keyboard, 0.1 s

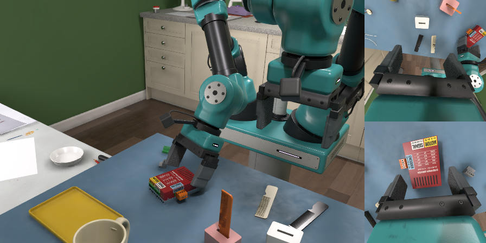R 12 437 677, -41 87 -28, -56 0 83, 94. L 179 238 494, 0 100 0, -79 0 61, 94. Camera 478, 0 42 91, 100 -1 0

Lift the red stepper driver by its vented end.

R> a1 f4
